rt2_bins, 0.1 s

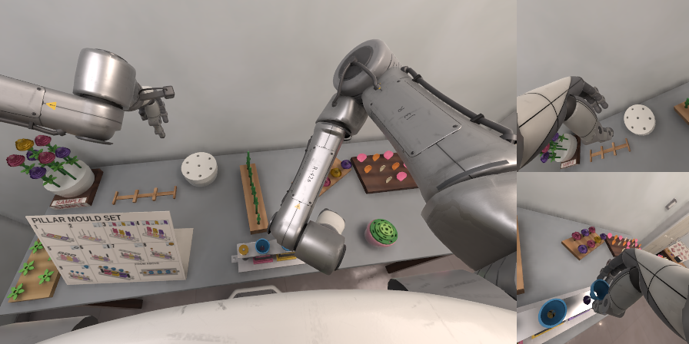R 309 -199 177, 0 0 -100, 71 -71 0, 39, tips 14 22 134, 26 76 136, 7 77 135, -11 47 60. L 584 211 382, 0 0 -100, -98 -17 0, 40, tips 14 -23 134, 25 -79 136, 6 -79 135, -11 -43 71. Base. Head -6 55. Camera 127 -6 785, 56 -6 -82, -11 -99 0

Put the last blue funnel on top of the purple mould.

0 128 129 122 128 128 128 195 128 128 128 128 128 128 128 128 128 128 128 128 128 128 128 128 128 128 157 128 128 128 128 128 128 128 128 128 128 128 128 128 128 128 128 128
